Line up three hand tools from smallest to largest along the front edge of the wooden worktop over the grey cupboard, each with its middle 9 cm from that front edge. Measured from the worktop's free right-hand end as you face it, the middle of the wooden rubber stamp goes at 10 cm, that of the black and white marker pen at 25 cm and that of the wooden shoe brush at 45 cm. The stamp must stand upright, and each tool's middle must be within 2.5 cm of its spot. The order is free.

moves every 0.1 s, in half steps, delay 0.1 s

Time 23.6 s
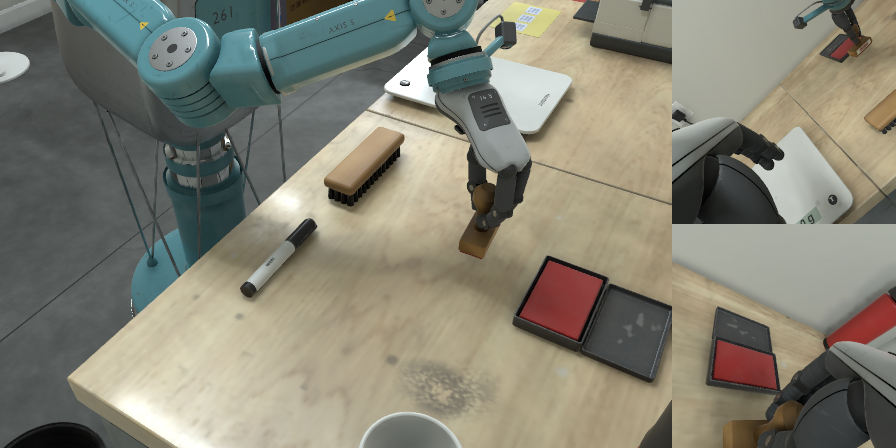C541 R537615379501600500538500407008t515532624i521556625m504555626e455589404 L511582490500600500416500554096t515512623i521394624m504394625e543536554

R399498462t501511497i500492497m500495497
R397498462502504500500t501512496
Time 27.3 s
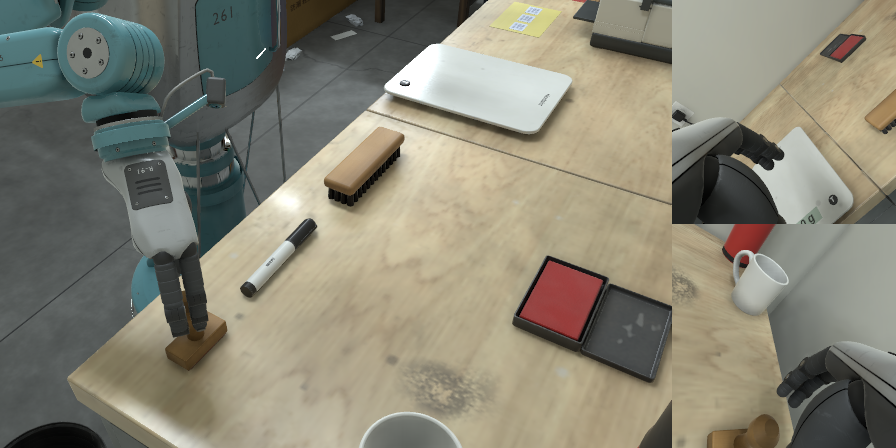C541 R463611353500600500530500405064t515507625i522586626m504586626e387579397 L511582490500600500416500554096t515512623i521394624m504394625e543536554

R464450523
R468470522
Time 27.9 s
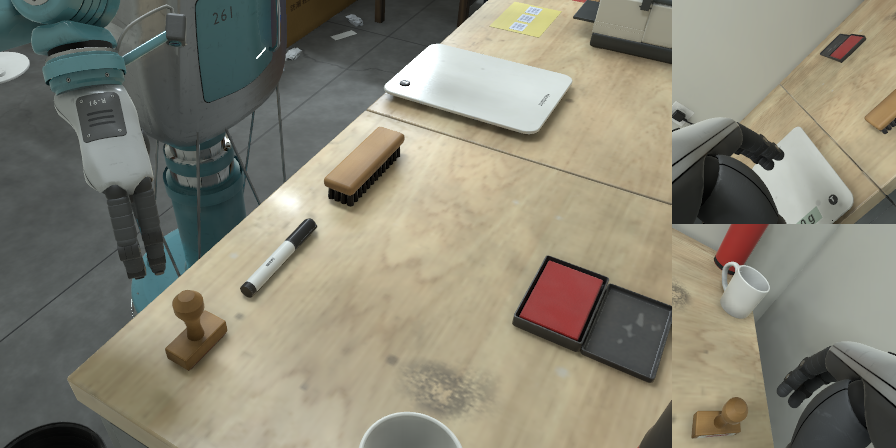C541 R456601357500600500530500405064t515507625i522586626m504586626e381575400 L511582490500600500416500554096t515512623i521394624m504394625e543536554

hold
hold
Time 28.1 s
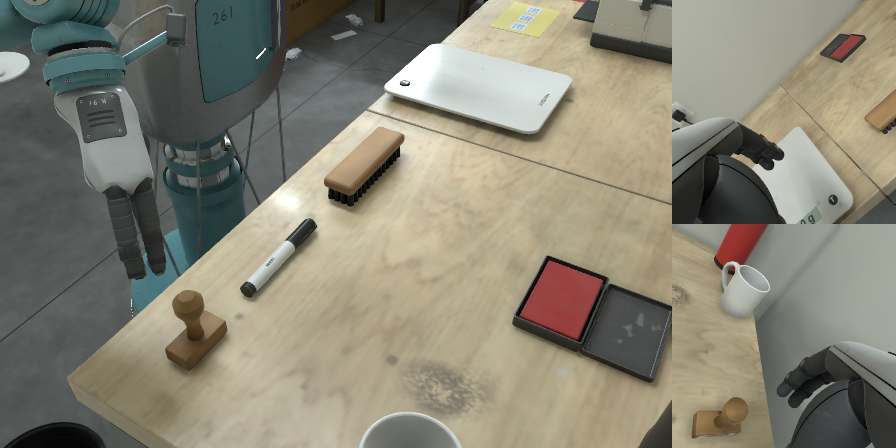C541 R456601357500600500530500405064t515507625i522586626m504586626e381575400 L511582490500600500416500554096t515512623i521394624m504394625e543536554

hold
hold
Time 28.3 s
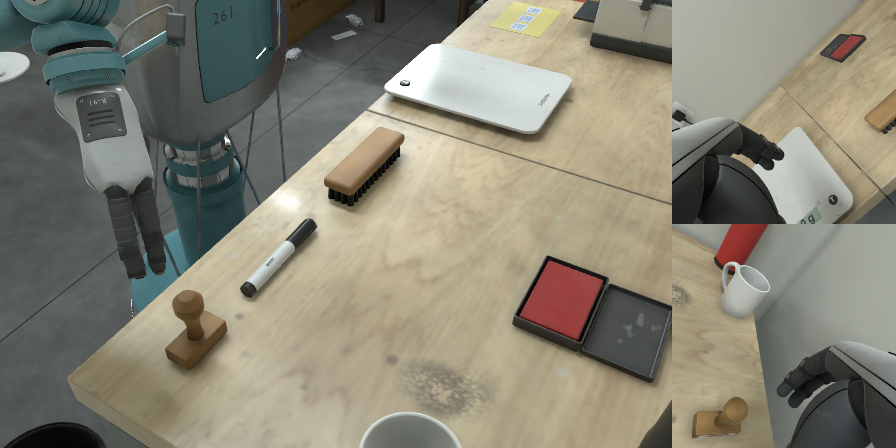C541 R456601357500600500530500405064t515507625i522586626m504586626e381575400 L511582490500600500416500554096t515512623i521394624m504394625e543536554

hold
hold
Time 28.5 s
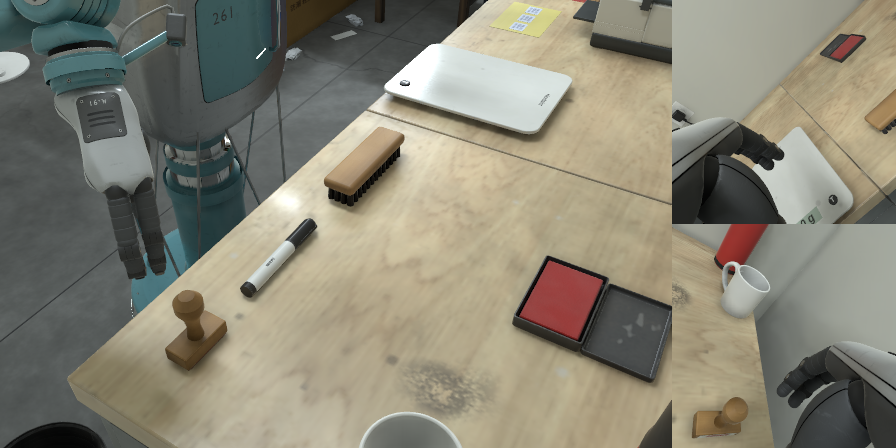C541 R456601357500600500530500405064t515507625i522586626m504586626e381575400 L511582490500600500416500554096t515512623i521394624m504394625e543536554

done
